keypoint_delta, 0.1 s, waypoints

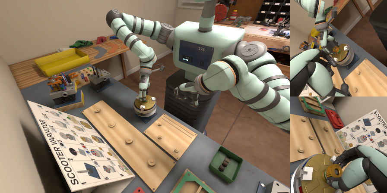R -17 449 512, 0 100 1, -32 0 -95, 26, tips 13 20 104, 20 59 105, 5 60 104. L 143 360 371, 0 100 0, 72 0 -70, 28, tips 13 -11 91, 13 -68 92, 5 -37 62. Base. Camera 580, -2 66 75, 100 4 0

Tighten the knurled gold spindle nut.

R499499500514501465485501530t501519494i499492498m500491497 L500500499498501503504501497t500500500i500500500m500500500 B500501500
